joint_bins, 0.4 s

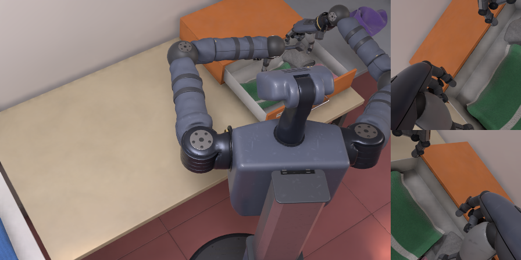R joints 76 37 -67 68 91 -66 -29, 670 -192 198, 0 0 -100, 59 81 0, 46, tips 15 5 124, 15 89 125, 6 43 74, -10 40 66, -22 39 59. L joints 95 9 -98 89 57 -83 90, 580 -37 198, 0 4 -100, -99 -10 0, 46, tips 15 -5 124, 15 -88 125, 6 -44 74, -10 -40 66, -21 -39 60. Torso joints 698. Base. Camera -746 340 1615, 59 -7 -80, -6 -100 4

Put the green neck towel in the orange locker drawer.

134 153 135 161 134 115 141 123 128 128 128 128 128 128 128 128 128 128 128 128 128 128 128 140 122 140 143 141 112 142 122 128 128 128 128 128 128 128 128 128 128 128 128 128 128 128 127 128 128 128
